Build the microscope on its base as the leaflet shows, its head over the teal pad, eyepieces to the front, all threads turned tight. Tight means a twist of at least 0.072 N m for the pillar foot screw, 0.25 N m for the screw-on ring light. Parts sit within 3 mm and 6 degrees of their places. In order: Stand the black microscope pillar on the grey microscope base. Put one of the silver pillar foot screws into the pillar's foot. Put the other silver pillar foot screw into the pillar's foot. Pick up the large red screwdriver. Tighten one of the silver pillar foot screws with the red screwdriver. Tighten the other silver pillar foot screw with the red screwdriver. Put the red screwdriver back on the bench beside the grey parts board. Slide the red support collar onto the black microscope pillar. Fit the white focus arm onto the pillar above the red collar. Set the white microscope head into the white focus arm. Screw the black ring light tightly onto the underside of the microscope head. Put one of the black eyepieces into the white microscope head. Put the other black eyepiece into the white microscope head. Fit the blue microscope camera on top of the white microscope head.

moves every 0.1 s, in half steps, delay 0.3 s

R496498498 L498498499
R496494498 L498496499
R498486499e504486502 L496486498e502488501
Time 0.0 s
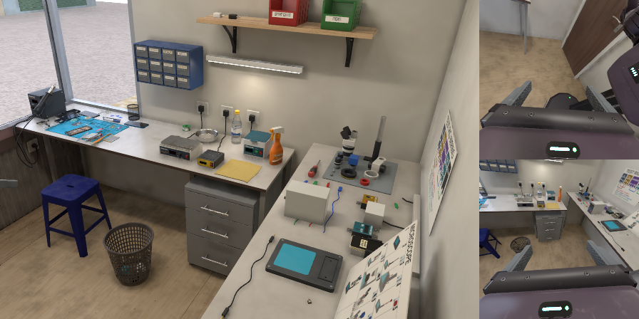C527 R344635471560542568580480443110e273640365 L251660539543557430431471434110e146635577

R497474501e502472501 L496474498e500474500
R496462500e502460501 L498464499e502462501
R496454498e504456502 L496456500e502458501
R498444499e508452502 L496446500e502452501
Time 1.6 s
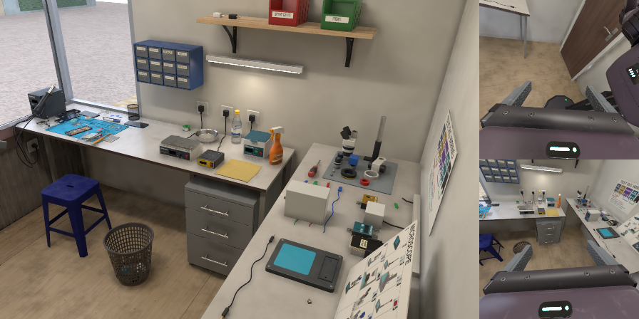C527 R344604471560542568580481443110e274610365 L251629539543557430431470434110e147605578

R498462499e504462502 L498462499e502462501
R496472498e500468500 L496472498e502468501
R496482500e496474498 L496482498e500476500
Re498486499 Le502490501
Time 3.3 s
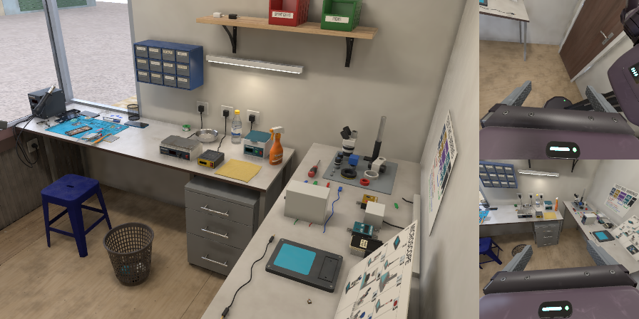C527 R350593472562543566578481440110e277597368 L260618542540557429429470436110e156593584

B536491478
L500500500 B539490477
B542489475
B545488473
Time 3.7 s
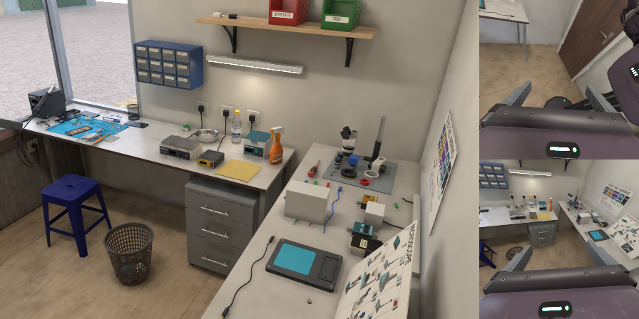C527 R360592471565542563575480436110e280598370 L273618546537557427426471440110e170593592

B548487471
B550487470
B552486469
B553486468
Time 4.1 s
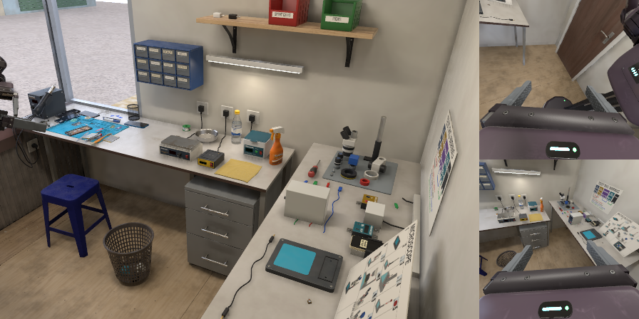C527 R377593470570542558569480431110e289597376 L296618552531557424421470446110e196593605

B555485467
B556485467
B557485466
B557485466
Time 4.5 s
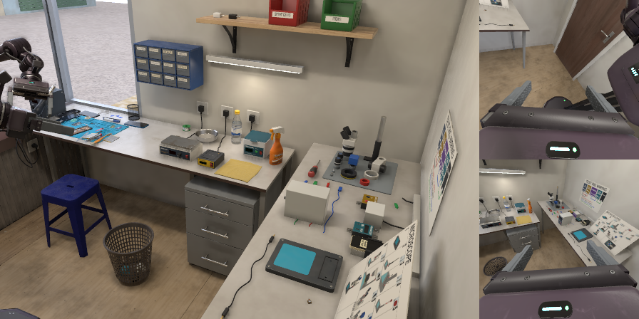C527 R397593467575542551562480424110e300598381 L325618556523557421416470454110e229593618

B557484466
B556484466
B556485466
B555486467
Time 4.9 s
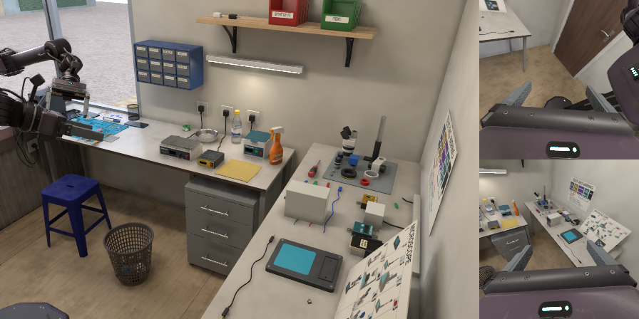C527 R418593461580542542554480418110e312598386 L356618557515557419412470463110e267593630

B554486468
B552486469
B550487470
R496498498 B547487471
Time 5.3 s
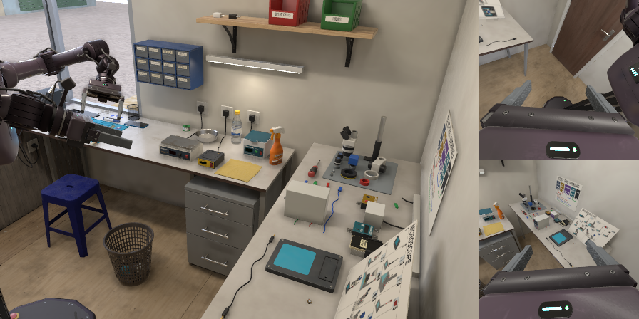C527 R438593453584542534545481413110e325598390 L386618555506557418409470472110e305593637

B545488473
B543489475
B539490477
B536491478
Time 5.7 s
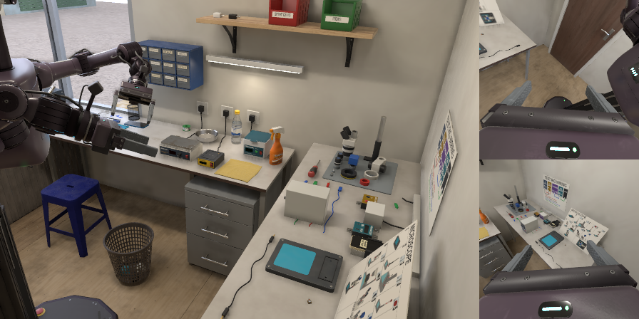C527 R455593444587543526537481409110e336598392 L413618551499557418406470481110e340593639

B532492480
B529493483
B525494486
B520495488
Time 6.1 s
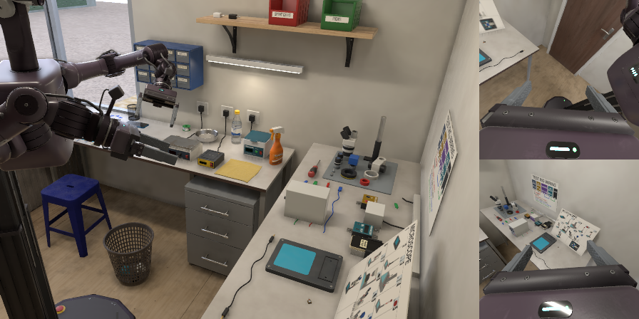C527 R467593436588543520530481407110e346598393 L433618546493557418405470488110e368593639

B516495490
B512497492
B508498495
hold
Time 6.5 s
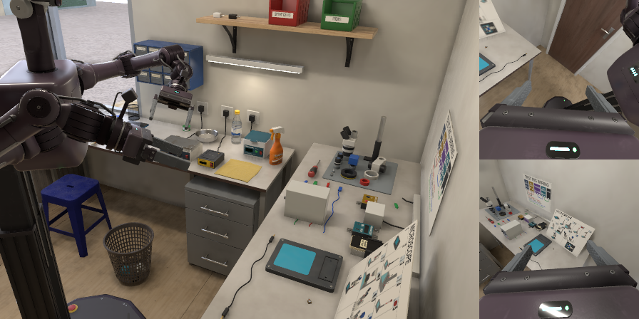C527 R475593431589543516526481405110e352598393 L445618542489557419405470492110e386593638

B503501499
B506503497
B510505493
B515507490
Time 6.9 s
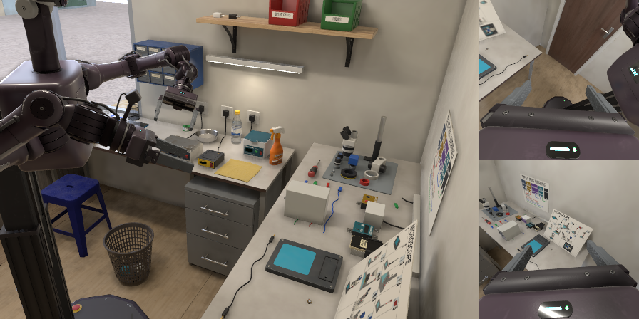C527 R477593429589542515525481405110e354598393 L448618541488557419405470493110e391593637

B520508488
B525510486
B529512483
B532514479
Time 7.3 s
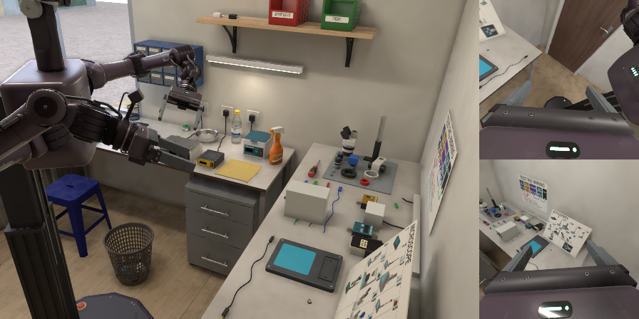C527 R479592430590542513523481405110e356597395 L453618542487557419405471495110e398593639

B536516477
B540517476
B543518474
B546519471
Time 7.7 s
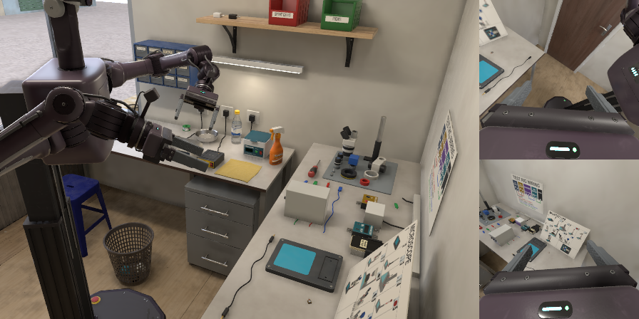C527 R486593431590542507517481403110e360597403 L466618545482557420404470500110e415593644

B549520469
B551521469
B553522468
B555523466
